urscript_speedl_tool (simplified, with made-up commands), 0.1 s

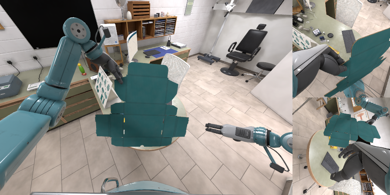R 347 456 227, 0 87 50, -94 -17 31, 70, tips 15 4 124, 21 89 126, 4 89 125. L -115 259 374, 49 73 -48, -1 -55 -84, 0, tips 15 -38 124, 21 -49 125, 4 -50 125. Base. Camera 1541, 0 70 72, 100 0 0

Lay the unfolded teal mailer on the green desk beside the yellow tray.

right: speedl(in_tool([0.037, -0.013, 0.067, 0.00, 0.00, 0.00]), a=5)
right: rq_move(68)
right: set_thumb([0.000, 0.000, 0.000])
right: set_index([0.000, 0.000, 0.000])
right: set_middle([0.000, 0.000, 0.000])
left: speedl(in_tool([-0.034, -0.046, 0.062, 0.00, 0.00, 0.00]), a=5)
left: rq_move(255)
left: set_thumb([0.000, 0.000, 0.000])
left: set_index([0.000, 0.000, 0.000])
left: set_middle([0.000, 0.000, 0.000])
set_base([0.000, 0.000, 0.00])
